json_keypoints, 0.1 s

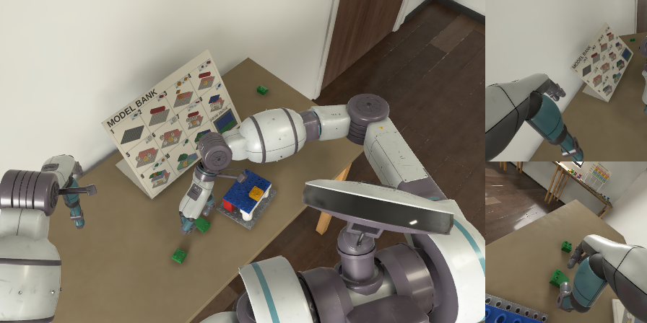R 501 280 33, 0 0 -100, -57 82 0, 21, tips 24 29 133, 25 87 135, 9 54 93. L 498 552 332, 0 0 -100, -100 0 0, 119, tips 22 14 152, 30 -130 154, 6 -130 154. Base. Camera -93 308 1240, 53 -15 -84, -28 -96 0
{"right": {"points": [500.5, 280.1, 152.9, 512.3, 263.1, 32.9, 488.9, 296.7, 32.9], "thumb": [24.2, 29.3, 132.7], "index": [25.1, 87.1, 135.0], "middle": [8.6, 54.2, 92.6]}, "left": {"points": [497.5, 551.3, 452.3, 428.1, 552.0, 332.2, 567.1, 551.9, 332.3], "thumb": [21.5, 13.5, 151.9], "index": [29.9, -129.7, 153.6], "middle": [5.8, -130.2, 154.5]}, "base": [0.0, 0.0, 0.000]}

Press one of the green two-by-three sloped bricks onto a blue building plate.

{"right": {"points": [498.0, 278.3, 130.9, 509.4, 262.3, 10.9, 486.9, 295.0, 10.9], "thumb": [24.2, 30.3, 132.7], "index": [25.1, 85.1, 135.0], "middle": [8.6, 54.4, 92.1]}, "left": {"points": [497.6, 551.3, 452.1, 428.2, 552.0, 332.1, 567.2, 551.8, 332.2]}}
